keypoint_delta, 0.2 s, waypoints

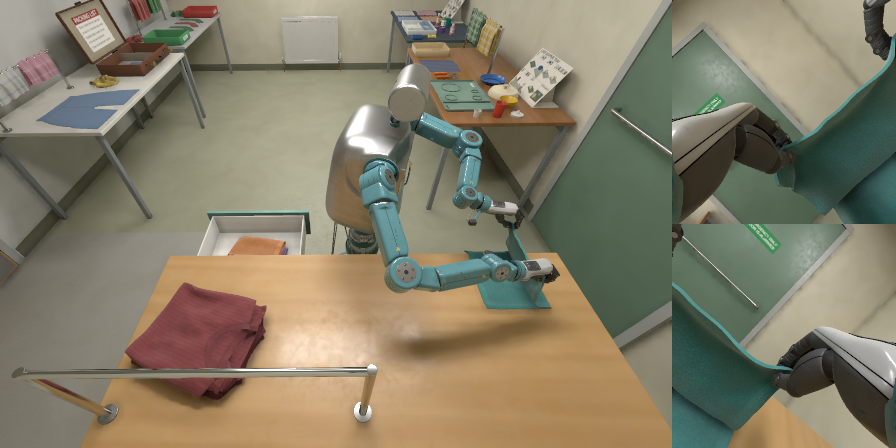R 663 837 560, 60 80 3, 80 -60 4, 0, tips 17 42 123, 20 56 124, 4 53 122. L 660 832 792, 59 80 -12, -78 60 16, 0, tips 15 -40 123, 21 -54 125, 4 -54 125. Base. Camera 1793, 0 72 70, 100 1 0

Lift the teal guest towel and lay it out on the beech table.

R478519500504497500504496500t501516493i499488495m500499499 L479520500504497499503497500t503482493i500512495m500505497 B500500501
